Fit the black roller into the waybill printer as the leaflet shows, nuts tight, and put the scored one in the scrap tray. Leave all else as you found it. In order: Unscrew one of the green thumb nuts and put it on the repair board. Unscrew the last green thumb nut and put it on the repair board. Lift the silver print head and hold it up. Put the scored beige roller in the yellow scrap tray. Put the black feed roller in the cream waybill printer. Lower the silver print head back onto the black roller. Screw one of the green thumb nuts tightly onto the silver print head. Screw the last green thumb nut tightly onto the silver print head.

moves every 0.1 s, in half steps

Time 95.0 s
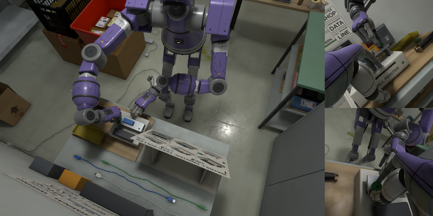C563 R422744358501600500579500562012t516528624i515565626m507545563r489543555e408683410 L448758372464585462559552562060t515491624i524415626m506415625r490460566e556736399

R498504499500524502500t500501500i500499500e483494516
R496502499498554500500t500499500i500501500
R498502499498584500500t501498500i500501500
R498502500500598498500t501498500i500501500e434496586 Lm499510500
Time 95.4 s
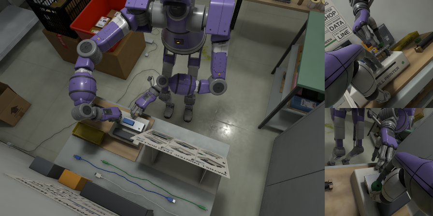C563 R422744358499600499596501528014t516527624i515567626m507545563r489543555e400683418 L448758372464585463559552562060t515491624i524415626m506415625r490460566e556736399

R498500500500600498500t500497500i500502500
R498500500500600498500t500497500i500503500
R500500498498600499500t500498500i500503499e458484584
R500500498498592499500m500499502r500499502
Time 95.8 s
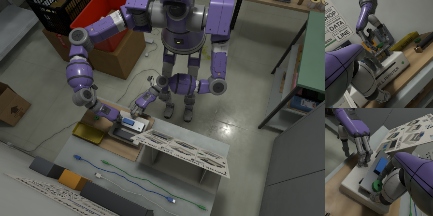C563 R422745358498600500590502456019t516524624i515570626m507545563r489543555e389680436 L448758372464585462559552561060t515491624i524415626m506416626r490460566e556736399

R500498500498586499500t499500500i500501500m500499506r500499505
R500500500500580498500m500498507
R500500500498572499500t499500500m499499507r500499505 Lm500510499
R502500500500570498500i500499500m499500506r501499505
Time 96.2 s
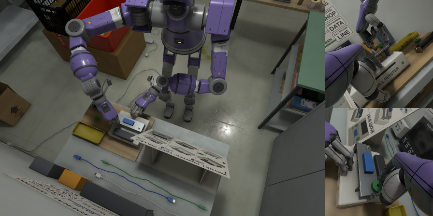C563 R421745358499600500550501413018t515524624i515571626m507543570r489542560e385676445 L448758372464585462559552561060t515491624i524415626m506416626r490460566e556736399

R502500500500570498500m500500502
R500500498500572500500m500500502r500499504
R500500498500576500500m500501502r500499502 Lm500509499
R499500496498584500500
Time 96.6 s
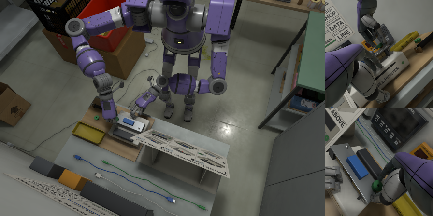C563 R422744358500600501498501400018t515524624i515571626m506543573r490541566e385677445 L448758372464585462559552561060t515491624i524415626m506416625r490460566e556736399

R499502496498594500500e517510451
R499500496500600500500
R497500497500600502500
R500502500502602501500e542514416
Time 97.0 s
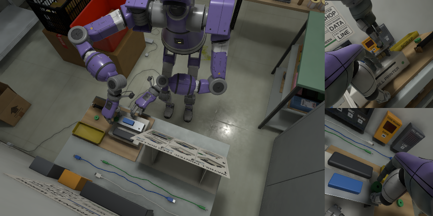C563 R422744357501600500433500426019t515524624i515571626m506544574r490540566e390680433 L448758372464585462559552562060t515491624i524415626m506416625r490460566e556736399

R500502500502596501500
R500500500502564501500
hold
hold
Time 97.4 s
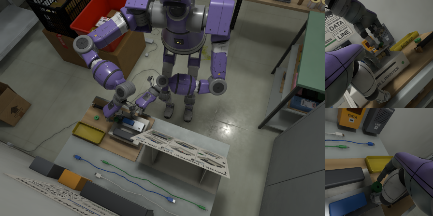C563 R422744358500600500407500464019t515524624i515571626m506544574r490540566e396682423 L448758372464585463559552562060t515491624i524415626m506415625r490460566e556736399

hold
Lm500510500
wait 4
Rt500504500i500494500
R500500498500498500500
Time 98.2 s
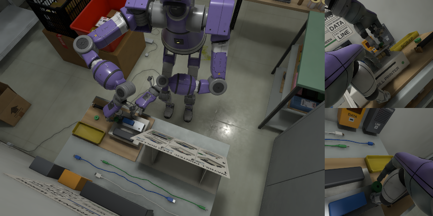C563 R422744358500600501407500464018t515524624i515570626m506544574r490540566e396682422 L448758372464585462559552562060t515491624i524415626m506415625r490460566e556736399

R500500498500496500500t500504500i500494500
R500500500500494500500t500504500i501494500
R500500500500486500500t500502500i500496499
R500500500500470500500t500506498i501492497m500500498r500500499
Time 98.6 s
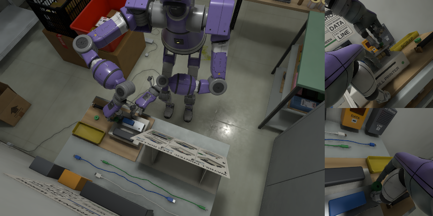C563 R422744358500600501409500458013t516527625i515566626m506544574r490540566e396682424 L448758372464585462559552562060t515491624i524415626m506416625r490460566e556736399

R500502498500438500500t500510497i501487496m500500497r500500497e472484546
R500502498500406500500
R500500500500392498500t500510498i502488497m500500497r500500497
R500500502500392498500m500500497r500500497
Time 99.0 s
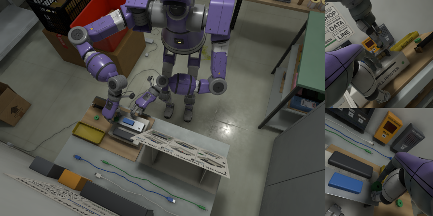C563 R422744358499600501449501414012t515528624i515564625m506544571r490540563e388679437 L448758372464585462559552562060t515491624i524415626m506416625r490460566e556736399

R500500502500402498500m500500497e477478559
R500502502500410498500m500500497r500500497
R500502500500418498500
R498502500500426498500m500500497r500501497
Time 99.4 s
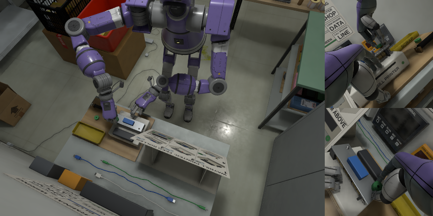C563 R422744358499600501515501401011t515528624i515565626m506544568r490540559e385676445 L448758372464585462559552562060t515491624i524415626m506416625r490460566e556736399

R498500500500428498500
R498502500500432500500m500500497r500501498
R498502499500430500500
R498502499502424500500m500501497r500501499
